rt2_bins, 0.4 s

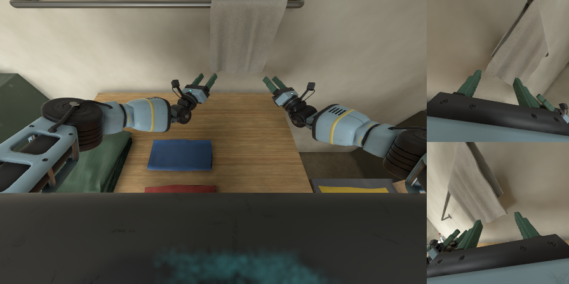R 718 -250 977, 82 53 23, 58 -74 -35, 70. L 726 26 986, 82 -52 24, -57 -74 35, 70. Base. Head 0 57. Camera 156 0 1353, 54 0 -84, 0 -100 0

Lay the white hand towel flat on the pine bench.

0 151 144 130 128 128 128 92 147 119 129 128 126 130 93 128 128 128 128 128
